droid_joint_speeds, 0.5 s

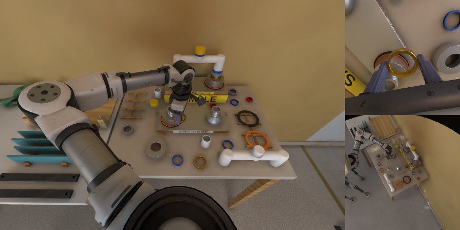R joints -61 103 94 116 -100 -81 -132, 681 25 919, 0 0 -100, -98 20 0, 57. Torso joints 631. Base. Camera 248 9 1420, 66 8 -75, 11 -99 0

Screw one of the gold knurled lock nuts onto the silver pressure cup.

[0.06, -0.01, 0.05, -0.40, -0.03, -0.04, -0.17, 0.52, 0.000, 0.000, 0.000, 0.000]
